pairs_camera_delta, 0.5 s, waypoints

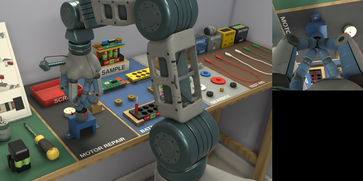R -157 34 1007, -5 87 49, 28 -46 84, 11, tips 0 -16 157, 15 0 156, 0 14 156, -15 0 156. Base. Camera 639, 5 -87 -49

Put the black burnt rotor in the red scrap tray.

position x=+0 y=+0 z=+0 rotation rx=+0.4 ry=-0.4 rz=+0.6 grip=-7 thumb thumb_x=+0 thumb_y=+4 thumb_z=+1 index index_x=-2 index_y=+0 index_z=+2 middle middle_x=+0 middle_y=-4 middle_z=+2 ring ring_x=+2 ring_y=+0 ring_z=+2 | base forward=+0 left=+0 turn_left=+0.0
